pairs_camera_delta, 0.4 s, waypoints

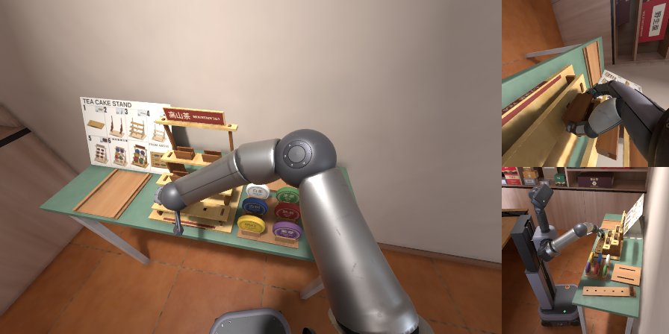R -253 113 565, 9 27 96, -99 -12 12, 54, tips 12 8 104, 19 74 105, 5 74 105, -9 37 47. Base. Head -5 45. Camera 559, 0 -71 -71

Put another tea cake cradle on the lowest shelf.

position x=+0 y=+8 z=+7 rotation rx=+0.1 ry=-0.4 rz=+0.0 grip=-15 thumb thumb_x=+5 thumb_y=+39 thumb_z=-11 index index_x=-1 index_y=-21 index_z=-3 middle middle_x=-1 middle_y=-20 middle_z=-4 ring ring_x=+0 ring_y=+0 ring_z=+0 | base forward=+0 left=-1 turn_left=+0.0 | head pan=-0.1 tilt=+0.0
